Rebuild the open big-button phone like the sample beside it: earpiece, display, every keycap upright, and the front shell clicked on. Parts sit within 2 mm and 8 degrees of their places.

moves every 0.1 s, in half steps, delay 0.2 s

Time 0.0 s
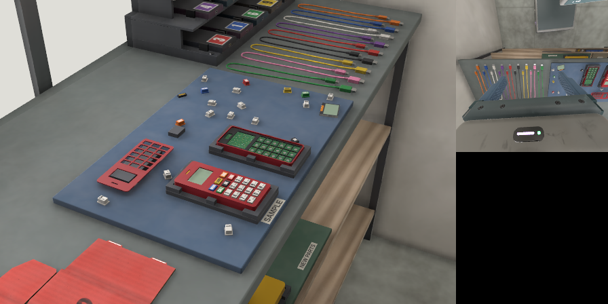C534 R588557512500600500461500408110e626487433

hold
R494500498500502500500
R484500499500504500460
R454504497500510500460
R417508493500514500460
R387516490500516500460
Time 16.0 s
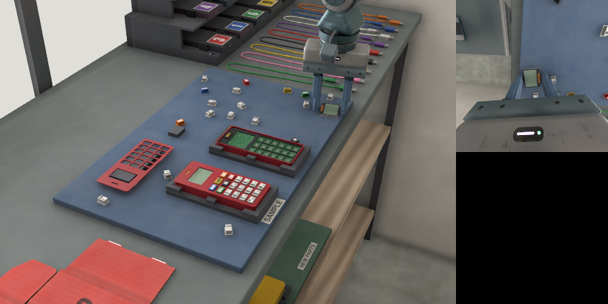C534 R548631483501600500404501526039e590502451

hold
R500500500500500500496
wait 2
R500490500500500498500
R500480500500498498500
R494468496500480498500
R485462489500456500500
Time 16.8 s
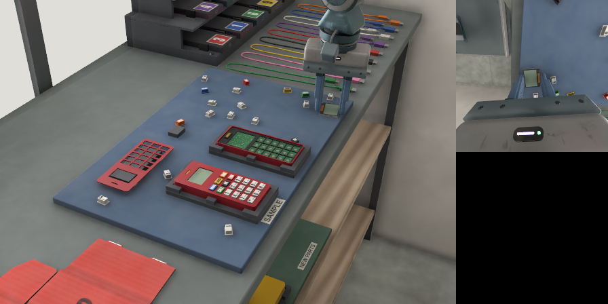C534 R548630483501600500404501526033e591501451

R469460478500428500500
R454464467500408500500
R446478461500396500500
R444492459500394500500
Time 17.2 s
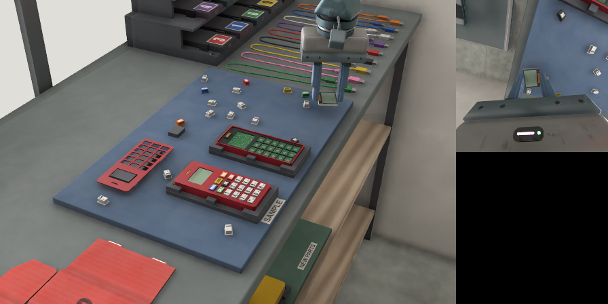C534 R544623481501600500400501498033e594499449

R442498459500396500500
R439500457500396500500e481520523
R439500457498394500500
R442500459498394500500
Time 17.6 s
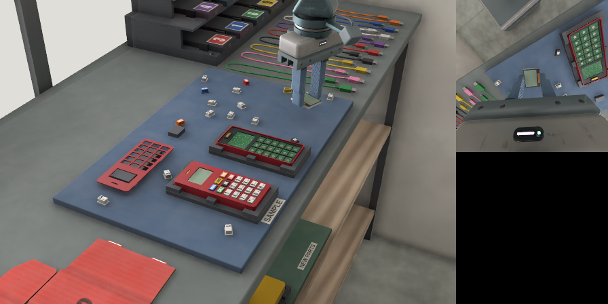C534 R533620473501600500428501431033e592500450

R444500459500396500500
R441500457500396500500
R441500457500394500500
R442500459500394500500
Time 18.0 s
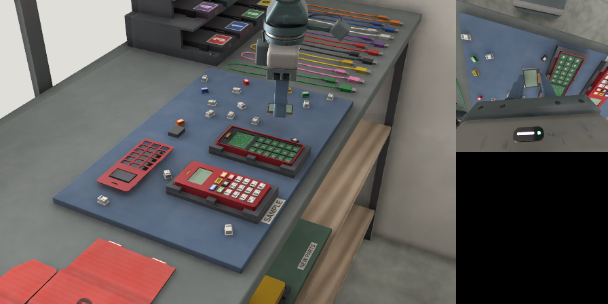C534 R521620464501600500494500400033e588505455

R448504463500396500500e470538528
R456512468500402500500
R471520480498426502500
R483522487498452502500
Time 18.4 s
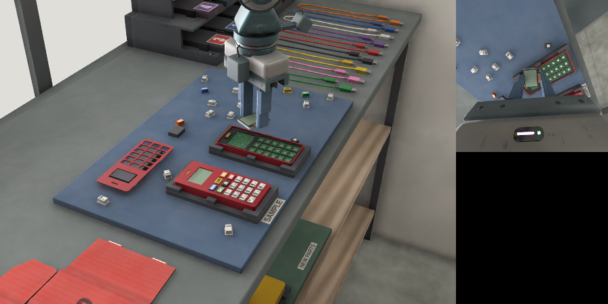C534 R509620456501600501564499423033e581512459

R494518494500476500500
R498512498
hold
hold
